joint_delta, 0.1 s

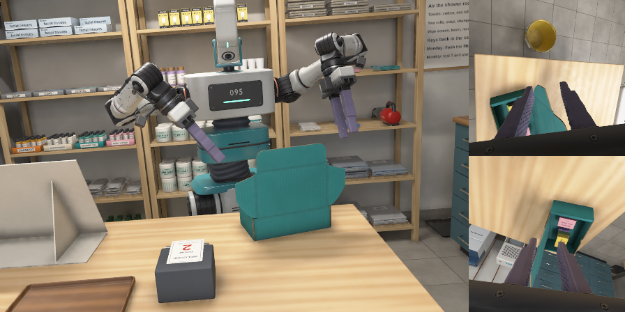R joints 91 35 -66 55 108 -91 -67, 615 -188 246, 10 59 -80, -99 2 -10, 36. L joints 122 33 -111 84 99 -75 -41, 606 189 265, 41 0 -91, 91 0 41, 46. Torso joints 401. Base. Camera 1658 -410 497, -94 24 -23, 26 96 -7

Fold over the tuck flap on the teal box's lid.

R500501500502500500501500 L501500500501500500501500 B500500500
